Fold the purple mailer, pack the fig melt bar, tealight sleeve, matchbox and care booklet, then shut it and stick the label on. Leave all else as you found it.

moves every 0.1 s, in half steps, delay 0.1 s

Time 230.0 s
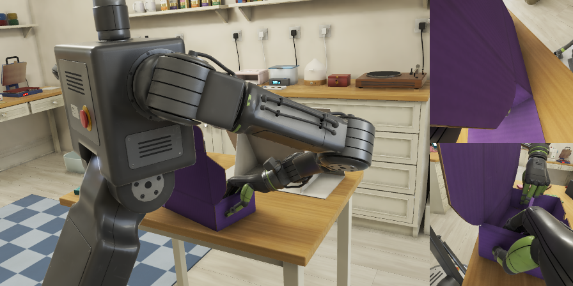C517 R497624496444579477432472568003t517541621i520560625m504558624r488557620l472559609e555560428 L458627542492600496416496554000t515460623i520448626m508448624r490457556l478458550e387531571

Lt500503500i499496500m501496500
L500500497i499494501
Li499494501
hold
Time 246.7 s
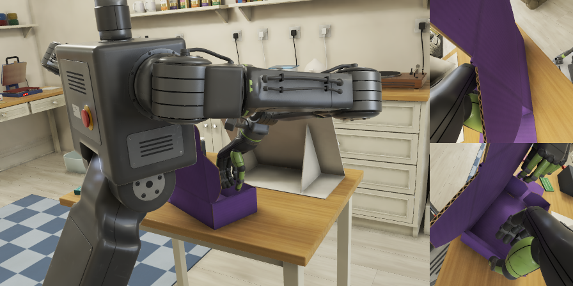C517 R502608503495598479430512571030t515524624i521569625m504569625r487570622l472572609e560539434 L460608542492600495416495554026t515474624i524433625m506433625r490460566l479461560e381521567

R500498497e480584480
R500498497501498498500e476578485
Re482548493 L500498497
hold
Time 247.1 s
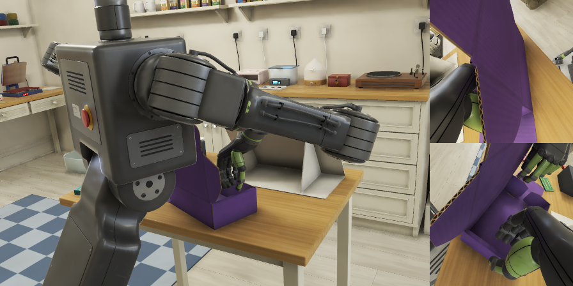C517 R503608503495598479430512571030t515524624i521569625m504569625r487570622l472572609e556556429 L460608542492600495416495554026t515474624i524433625m506433625r490460566l479461560e381521568

hold
hold
R498500496508506499500
R500504494517510499500
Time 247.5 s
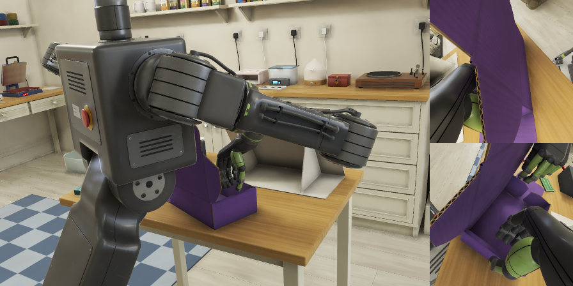C517 R502608503495598480430511571030t515524624i521569625m504569625r487570622l472572609e555559429 L460608543492600495416495554026t515474624i524433625m506433625r490460566l479461560e381522568

R499508492524512499500
R499510492527514499500
R499514492524514499500
R499520492521512500500
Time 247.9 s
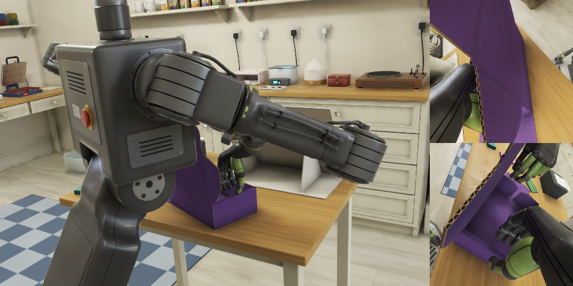C517 R502611503495600498438499578030t515524624i521569625m504569625r487570622l472572609e556562420 L460608542492600495416495554026t515474624i524433625m506433625r490460566l479461560e381522568

R500534494511508499500
R500546497
R500552500
R498548499503500500500
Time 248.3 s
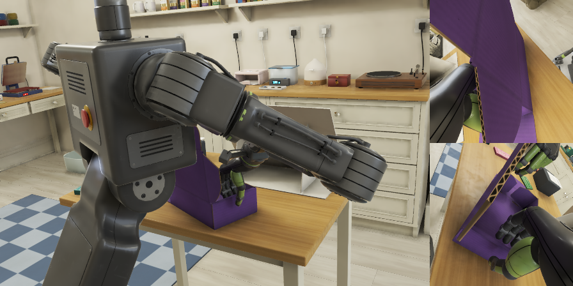C517 R502619502496600505442494581030t515524624i521569625m504569625r487570622l472572609e553568413 L460608542492600495416495554026t515474624i524433625m506433625r490460566l479461560e381522568

R498528496
hold
hold
Rr500497500l500497500
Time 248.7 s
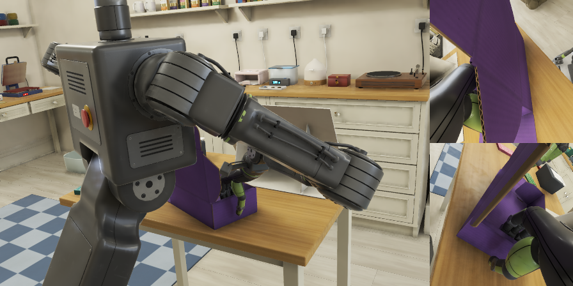C517 R502625502496600506442493581030t515524624i521569625m504569625r487570622l472572609e551571412 L460608542492600495416495554026t515474624i524433625m506433625r490460566l479461560e381522568

R500498500t500507499i500497500m500498500
Rt500503500m500497500r500498500
Rt501509498i500496499m500497499
Rt500501501i500497500m500496500r500497500l500497500
Rt500505499i500497500m500499500
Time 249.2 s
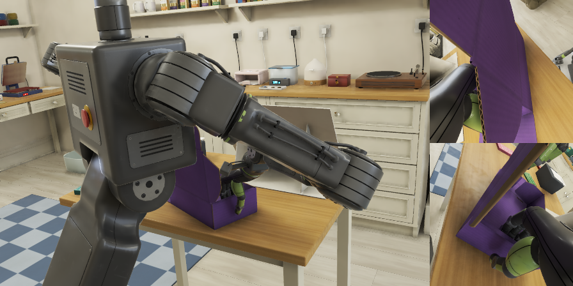C517 R502625502496600506442493581022t515529624i521566625m504567625r487567622l472569609e551571413 L460608542492600495416495554026t515474624i524433625m506433625r490460566l479461560e381522568

Rt499498501i500499501m500498501r500498500
Rt500506498i500497499m500498499
Rt500500501i500498500m500496500r500497500l501497500
Rt500505499i500497499m500498499
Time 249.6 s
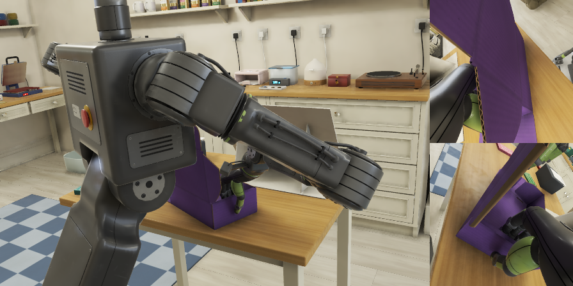C517 R502624502496600506442493581014t515534623i521562625m504564625r487564622l472566609e551571413 L460608542492600495416495554026t515474624i524433625m506433625r490460566l479461560e381522568

Rt500498502i500499501m500498501r500498500l500498500
Rt501507498i500497499m500498499
Rt500500501i500498501m500497501r500497500l500497500
Rt500503499i500498500m500499500
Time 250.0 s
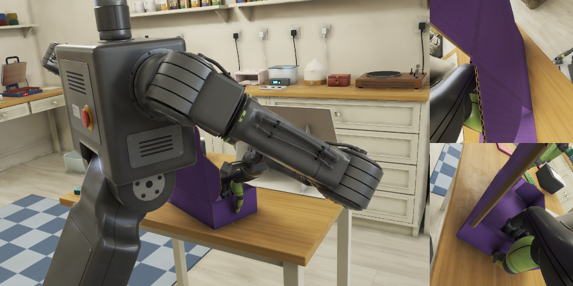C517 R502625502496600506442493581009t516536623i521560625m504561625r487562622l472564609e551571413 L460608542492600495416495554026t515474624i524433625m506433625r490460566l479461560e381522568

Rt501512496i500494498m500497499r500495500l500495500
Rt502521491i499489495m501495497
Rt502521492r501496498
Rt502521491i499489496m500495498r501494498l501498499
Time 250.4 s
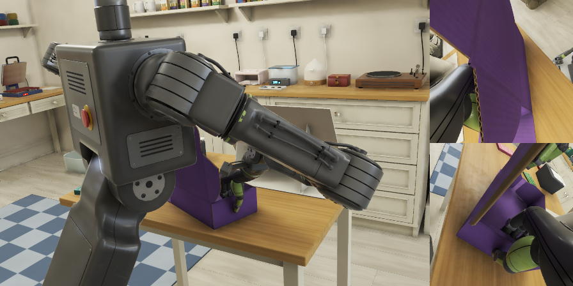C517 R502625502496600506442493581005t516539623i521558624m504559624r487559622l472559609e551571413 L460608542492600495416495554026t515474624i524433625m506433625r490460566l479461560e381522568

Rt502522490i500488496m500494498
R500498497500500500500r500495498
Rt502523490l500499500
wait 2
L504496517498502496500
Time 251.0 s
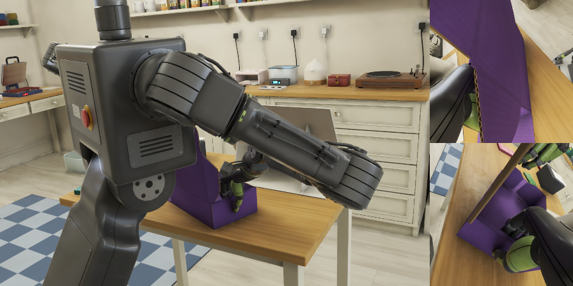C517 R502625502496600506441493581004t516539623i521558625m504558624r487558622l472559609e551571413 L460608542491600495416495554026t515474624i524433625m506433625r490460566l479461560e381522568

L509494539495504493500
L519488555492504488500
L525478555489506483500
Rt502521491i499487495l500499500 L525464532491508477500
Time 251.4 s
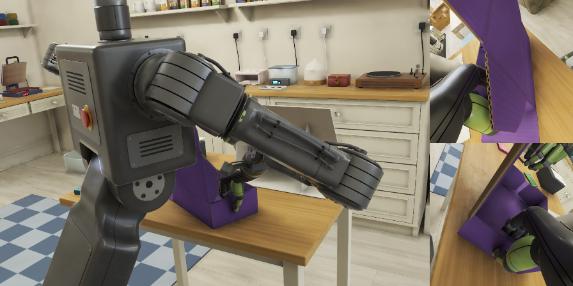C517 R502625502496600506441493581004t516539623i521558625m504558624r487557621l472558609e551571413 L462607550496600492417502555026t515474624i524433625m506433625r490460566l479461560e381522568

L520454504495506475500
L508458491500504479500
L499470489503502484500
L498484493502502491500
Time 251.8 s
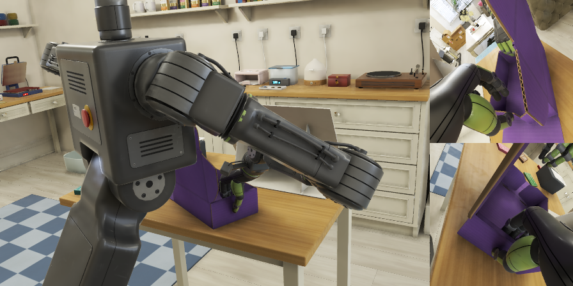C517 R502625502496600506442493581004t516539623i521558625m504558624r487557621l472558609e551571413 L467598553514598487421519559026t515474624i524433625m506433625r490460566l479461560e378520565

hold
hold
hold
hold
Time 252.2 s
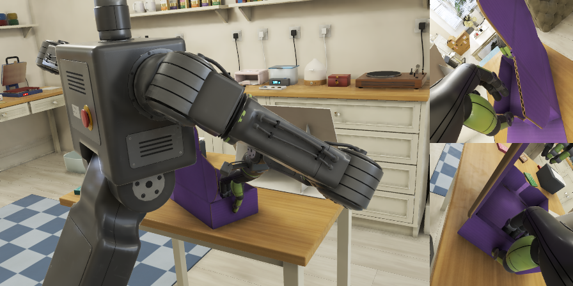C517 R502625502496600506442493581004t516539623i521558625m504558624r487557621l472557609e551571413 L467597553516598488422521560026t515474624i524433625m506433625r490460566l479461560e378519565

R501498496t500521491l500499500
R504498493 B500502502
R506498490500502500500 B500504504
R509498486 B500505505
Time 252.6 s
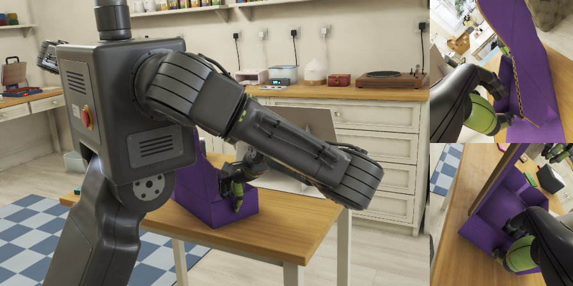C517 R503625502496600506441493581004t516539623i521558625m504558624r487557621l472557609e551570412 L466597553516598488422520559026t515474624i524433625m506433625r490460566l479461560e377520565

R510498485500504500500 B500506506
R512498479 B500507508
R515498476500504500500 B499508509
R518498473500504500500 B499509510
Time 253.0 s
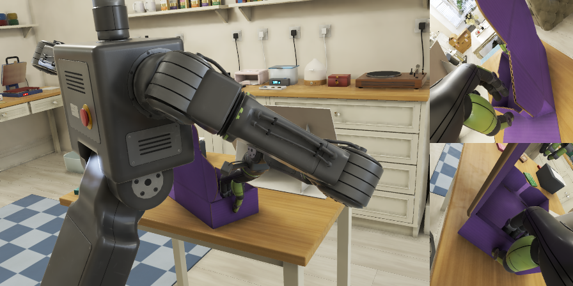C517 R503625502496600505442493581004t516539623i521558625m504558624r487557621l472557609e551570413 L463597556517598488421521558026t515474624i524433625m506433625r490460566l479461560e374520566

R519498471501504498500 B500510511
R520498470501504498500 B500511513
R524498468500506500500 B499513514
R525498464499506502500e508480460 B499514514
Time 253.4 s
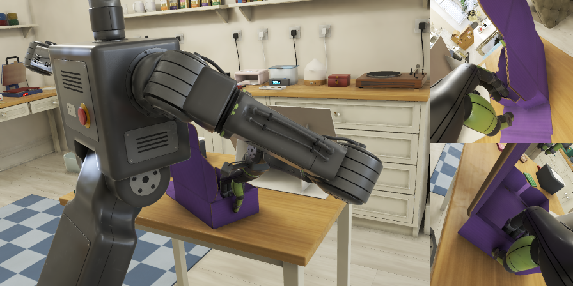C517 R503624502496600506441493581004t516539623i521558625m504558624r487557621l472557609e551568413 L456597560517598489419521555026t515474624i524433625m506433625r490460566l479461560e367519567

R525498461500506500500 B499514515
R526498459500506500500 B499514516
R529498459500506500500 B499515517
R530498458500508500500 B500516518
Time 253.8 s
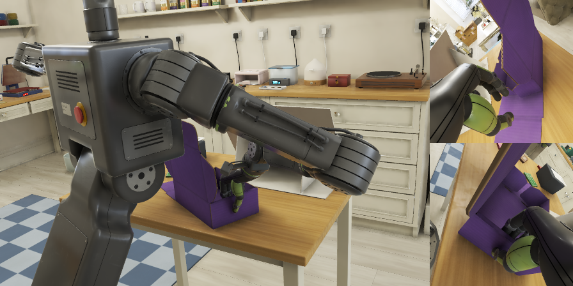C517 R503624502496600505441493581004t516539623i521559625m504558624r487557621l472557609e550564413 L447597566518598489416521551026t515474624i524433625m506433625r490460566l479461560e358520568

R530498458500508500500t500520491r501497499l500499500 B500516518
R530500458500506500500 B499517518
R530500458500506500500 B499517518
R529498454500508500500 B499517518
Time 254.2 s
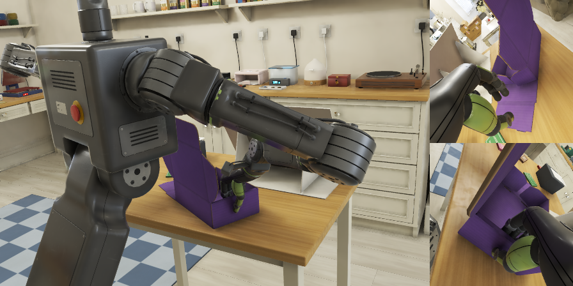C517 R503625502496600505441493581004t516539623i521558625m504558624r488557621l472556609e548559413 L437597572518598490414521546026t515474624i524433625m506433625r490460566l479461560e348520569

R530498455500508500500 B499517518
R532498456500508500500 B499516518
R530498458500506500500 B499516518
R530500458500506500500 B499516518
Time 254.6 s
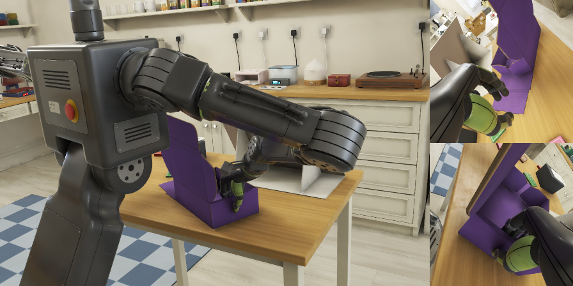C517 R503624502496600505442493581004t516539623i521558625m504558624r488557621l472556609e545554414 L426597577519598491411521541026t515474624i524433625m506433625r490460566l479461560e337520569

R529500459500506500500 B499516517
R528498461500506500500 B500515517
R528498461500506500500 B500515516
R528500464500506500500 B499514515
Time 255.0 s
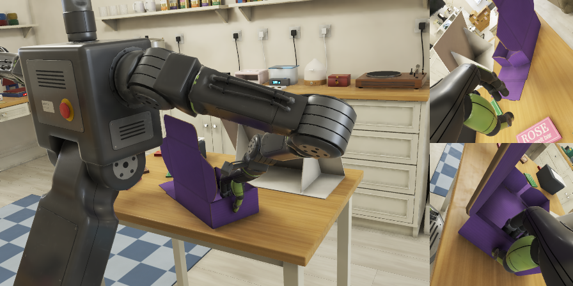C517 R503624502496600506441493580004t516539623i521559625m504558624r488556621l472556609e541547415 L415597581519598492409521537026t515474624i524433625m506433625r490460566l479461560e327520569

R525500467500506500500 B499513514
R524498468501506498500 B499512514
R523498470501506498500t499520491m500496498 B500512513
R520498473500504500500 B500511511
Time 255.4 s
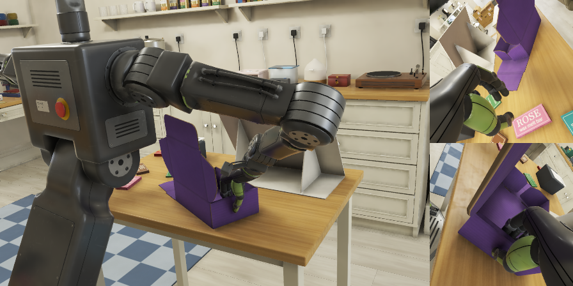C517 R503624502496600506441493581004t516539623i521558625m504558624r488556621l472556609e537542417 L406597584519598493408521533026t515474624i524433625m506433625r490460566l479461560e319520568

R518500476499504502500 B500509510
R517500480500504500500 B499508509
R515500482 B499507508
R510498485500502500500 B500506506
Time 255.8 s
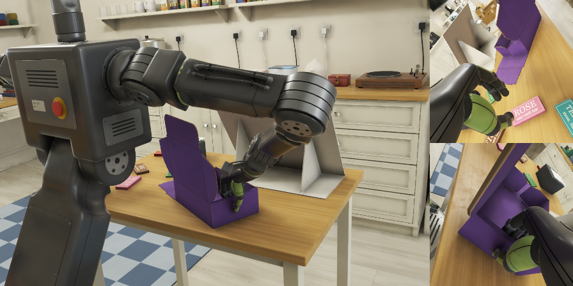C517 R503625502496600506441493580004t516539623i521559625m504558624r488556621l472556609e534538419 L400597586520598494407521530026t515474624i524433625m506433625r490460566l479461560e312520567

R507498488 B500504505
R506500492500502500500 B500503503
R505500494 B500502502
hold
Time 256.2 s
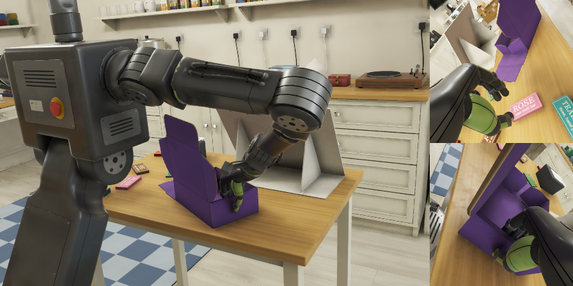C517 R503624502496600506441493580004t516539623i521559625m504558624r488556621l472556609e533537420 L397597587520598494406521529026t515474624i524433625m506433625r490460566l479461560e310520567

hold
hold
R512500505500490500500
R524500509500480500500
R529498512500478500500
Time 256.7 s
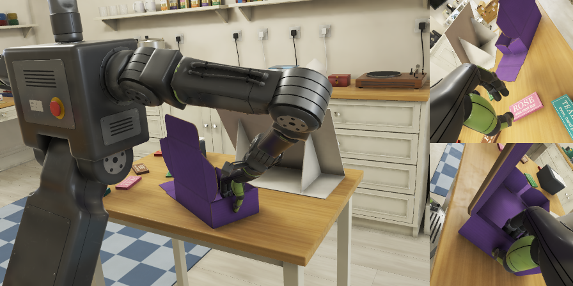C517 R503625502495600505439493579004t516539623i521559625m504558624r488556621l472556609e533537421 L397597586520598494406521529026t515474624i524433625m506433625r490460566l479461560e309520567

R528498513501478498500
R516498509501486498500
hold
Rt498519491
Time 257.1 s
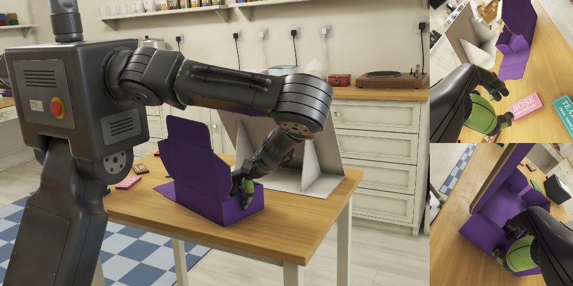C517 R509624505495600505428492569004t516539623i521559625m504558624r488556621l472556609e534539424 L397597587520598494406520529026t515474624i524433625m506433625r490460566l479461560e309520567

hold
hold
Lt499504501i499494501m500504498
Lt499515503i497481503m499516486
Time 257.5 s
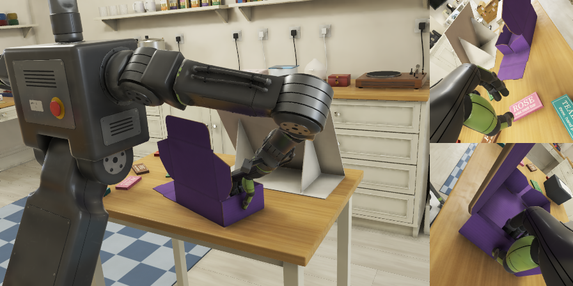C517 R509624505495600505428493569004t516539623i521559625m504558624r488556621l472556609e534539424 L397597587520598494406521529026t515474624i524433625m506433625r490460566l479461560e309520567

Lt500528501i495471501m499523469
Lt500532498i495471498m500518457
Lt501523496i494481495m501506467
Li496491497
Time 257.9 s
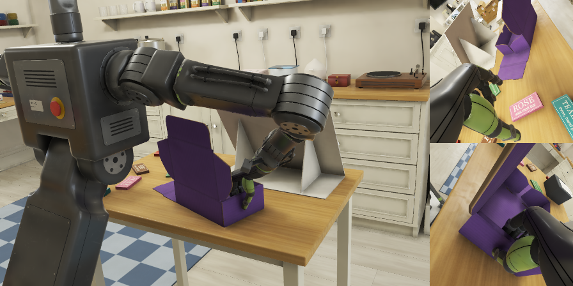C517 R509624505495600505428493569004t516539623i521559625m504558624r488556621l472556609e534539424 L397597587520598494406521529061t515505625i519400626m506457585r490460566l479461560e309520567

Lm500499494
hold
hold
hold
R501502498 L519510495500504500500t500498501i500502501
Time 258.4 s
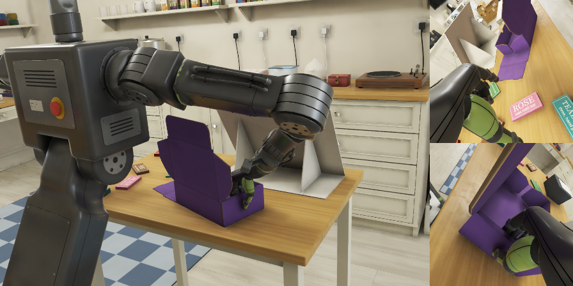C517 R509624505495600505428493569004t516539623i521559625m504558624r488556621l472556609e534539424 L397597587520598494406521529071t515512623i515395624m506456574r490460566l479461560e309520567

L539520494502510501500t500496502i500504502
R500502500 L548524493502512501500
Rt498520492i499486494 L548524493500512503500t500495501i500504501
L545524493502512501500t500491502i500508502m500500499r500500499l500500499
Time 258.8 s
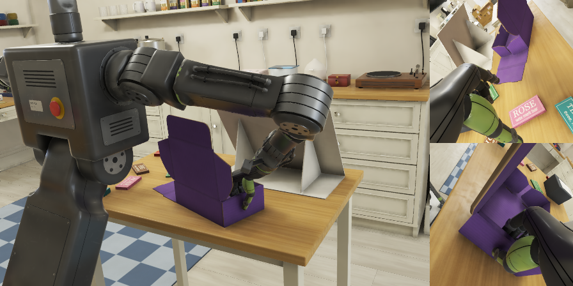C517 R509625505495600505428493569004t516539623i521559625m504558624r488556621l472556609e534539424 L404601586519598493408520534067t515509624i515398625m506456574r490460566l479461560e313525573

L545522493502512501500t500496500i500505500m500501500r500499500
L546522492502512501500r500499500
L546524492502512501500i500501499r500500501
L545524493503512503500i499502500
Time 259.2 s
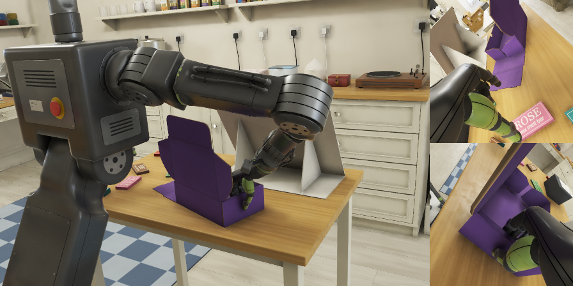C517 R509625505495600505428493569004t516539623i520559625m504558624r488556621l472556609e534539424 L414607584517598492411518543057t515503625i516405626m506457574r490459566l479461559e320534581

L545524493503510503500t499499499i499504500
L548524493502510501500t500496500
L546524492502512501500t500495500i500504498
L545524493502512501500t500496500i500503497
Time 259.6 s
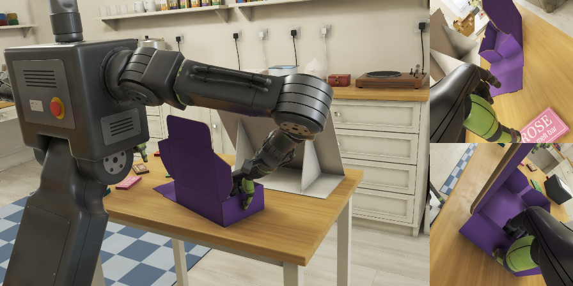C517 R509625505495600505428493569004t516539623i520559625m504558624r488556621l472556609e534539424 L424612583514599492415516550054t515501625i515409625m506457574r490460566l479461559e330543587

L545522493502512501500t500496498i500505493
L545522493502512501500t500496496
L545524493502512501500t500495493i500504493
L545524490500512503500t499496493e555524518
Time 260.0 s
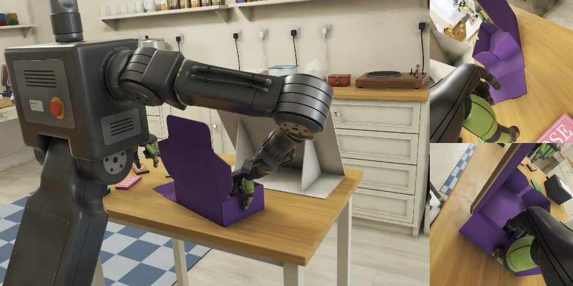C517 R509625505495600505428493569004t516539623i520559625m504558624r488556621l472556609e534539424 L434618581512599492420515558044t515495623i515415619m506457574r490460566l479461559e341550592

L546524492502512501500t499495492i500504493e557520516
L545524493502512501500t500494494i500501499
L545524493502512501500t501492499i501507499m500500498r500500498l500500499
L545522493502510501500t500498497i501503495m500499500r500500499l500500501
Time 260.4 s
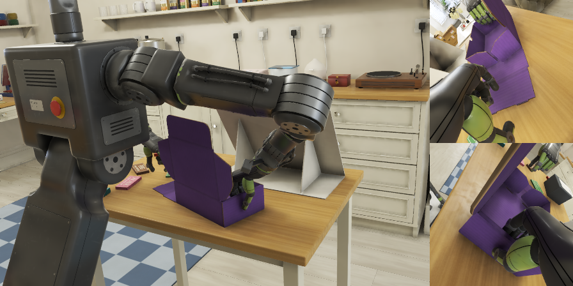C517 R509625505495600505428493569004t516539623i520559625m504558624r488556621l472556609e534539424 L444624580510599491426513566035t515488613i515419612m506457574r490460566l479461559e353555595

L540520492502510501500t500497500i501504499l501500500
L524512494t500488497i501510498m500500498r500500498l500500498
Lt500499498i500500499m500500501r500500501l501500500
L498498499t501494498i501506496m500500499r500500499l500500499
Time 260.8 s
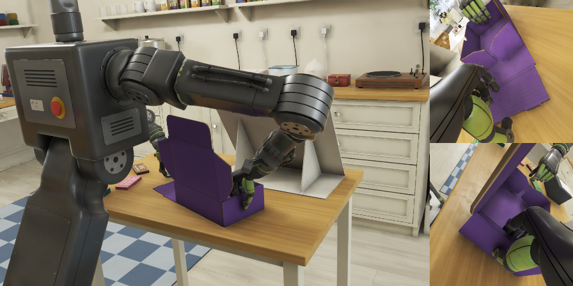C517 R509625505495600505428493569004t516540623i520559625m504558624r488556621l472556609e534539424 L452628578508599491430512571026t515482612i516426611m506456573r490460565l479461559e363560596

Lt501506496i500493497m500500502r500500502l500500502
Ll500500501
Li499494500
L497500500
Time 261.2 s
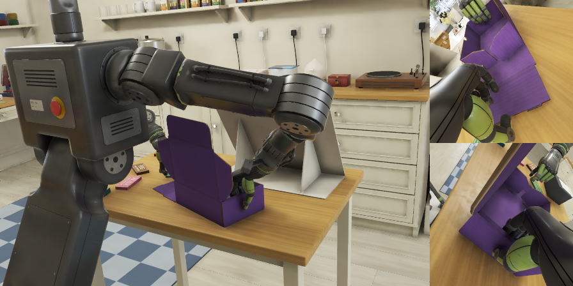C517 R509625505495600505428493569004t516540623i520559625m504558624r488556621l472556609e534539424 L452628578508599491430512571027t516482608i516424607m506456574r490460566l479461559e363560596

L496500502
hold
L497498500
hold
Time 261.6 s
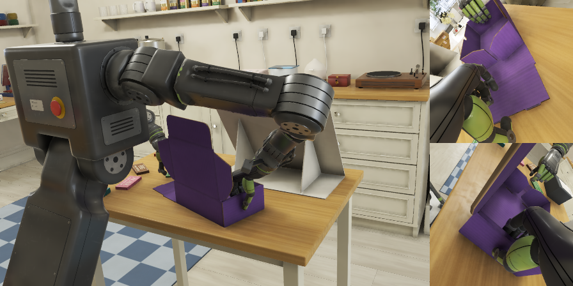C517 R509625505495600505428493569004t516540623i520559625m504558624r488556621l472556609e534539424 L452628579508599491430512570030t516484607i516422608m506456575r490460566l479461560e363560596

hold
L500518497500502500500
Rt497519491 L501536496
L501536496500502500500
L500526500
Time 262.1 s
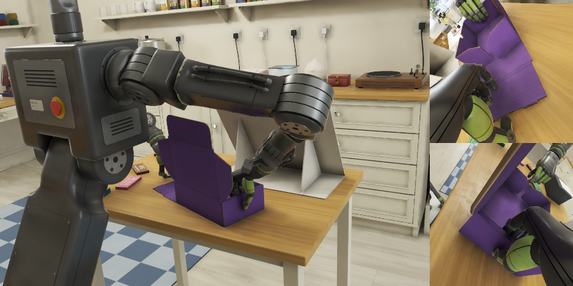C517 R509625505495600505428493569004t516540623i520559625m504558624r488556621l472556609e534539424 L452633578508599491431512571030t516484607i516422608m506456575r490460566l479461560e364562595

L500516500
Lt499500500
hold
hold
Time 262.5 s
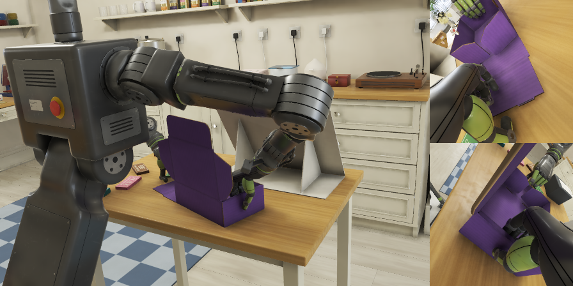C517 R509625505495600505428493569004t515540623i520559625m504558624r488556621l472556609e534539424 L452635578508599492431512571029t517484607i516422608m506456575r490460566l479461560e365564594

R500502500 L498504499
L500500497
L504500493t499501500
L509500486
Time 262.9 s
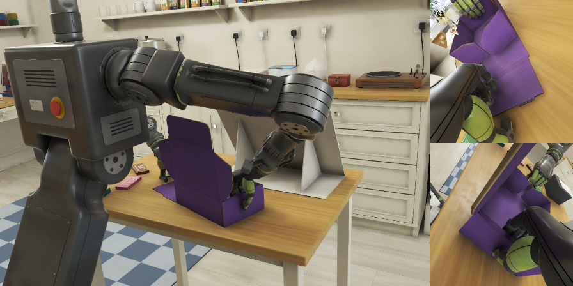C517 R509625505495600505428493569004t515539623i520559625m504558624r488556621l472556609e534539424 L452635578508599492431511571030t516484607i516422608m506456575r490460566l479461560e365563595

L513500482t499501500
L513500482
L509500486
R498504499 Le506498502
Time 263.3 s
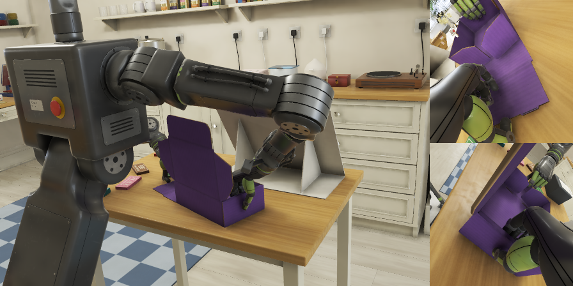C517 R509625505495600505428493569004t515539623i520559625m504558624r488556621l472556609e534539424 L455635575508599492431512571031t515485607i516422608m506456575r490460566l479461560e367564594

Lt500499500
L501500493
L501496493t500498500
L501494493t501498499
L502490494t501497499
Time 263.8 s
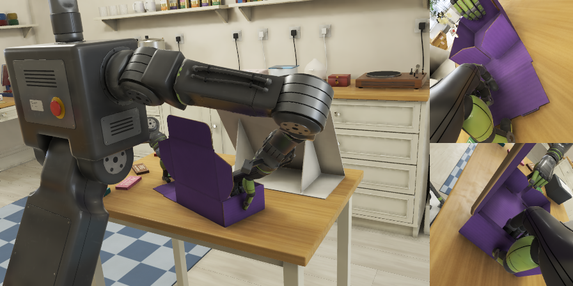C517 R509625505495600505428493569004t515539623i520558625m504558624r488556621l472556609e534539424 L455635575508599492431512572032t515486608i516422608m506456575r490460566l479461560e367563595

L502486494
L502488494
Lt500496498
hold
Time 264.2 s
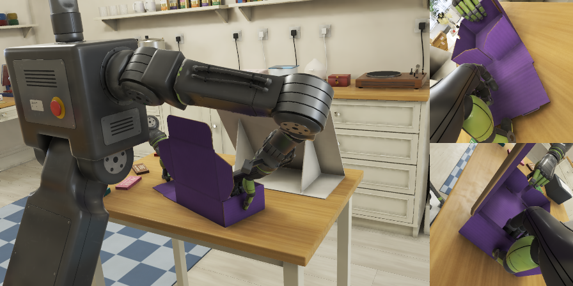C517 R509625505495600505428493569004t515539623i520558624m504558624r488556621l472556609e534539424 L455633575508599491431512571031t516486608i516422608m506456575r490460566l479461560e367563595

hold
L506474490
L511454483
L516446474
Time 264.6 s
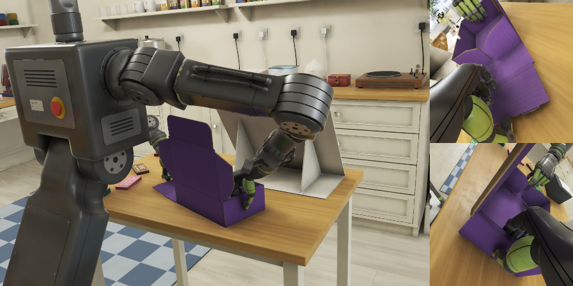C517 R509625504495600505428493569004t515539623i520558624m504557624r488556621l472556609e534539424 L455632575508599491431512571031t516485607i516422608m506456575r490460566l479461560e367562596

L521450468t500496498
L525454464
L525466464
L503490490e505492504
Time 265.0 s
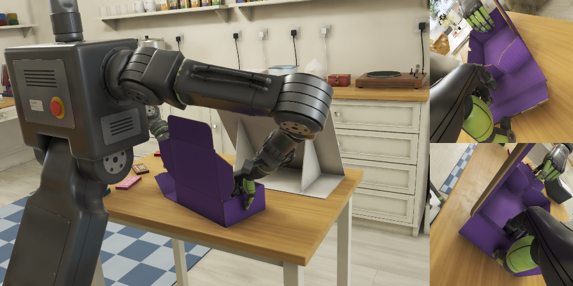C517 R509625504495600505428493569004t515538623i520558624m504557624r488556621l472556609e534539424 L459621571508599492431512571029t516483606i516422608m506456575r490460566l479461560e368558597

L480516520t500499499
L468532538t500501500
L466540537t500503501
L478550523
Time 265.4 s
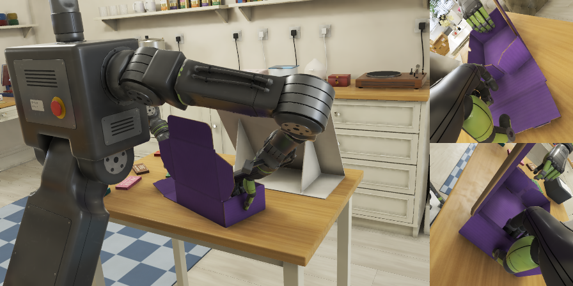C517 R509625504495600505428493569004t515539623i520558624m504557624r488556621l472556609e534539424 L457623573508599491431512572027t516481606i516422608m506456575r490460566l479461560e367558597

L492554509
L510536485
Rt499520492m500497499r500498499 L522506471t500501500
L522470471498500496500
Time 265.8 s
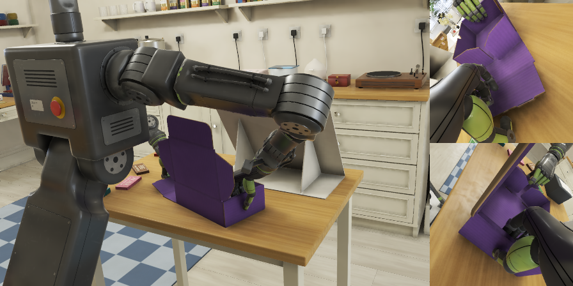C517 R509625504495600505428493569004t515539623i520558624m504557624r488556621l472556609e534539424 L455633575508599491431512571029t516483607i516422608m506456575r490460566l479461560e367563595

L515442479495500493500e499480510
L515428479494500495500e501472514
L519428471
L525430464498500499500
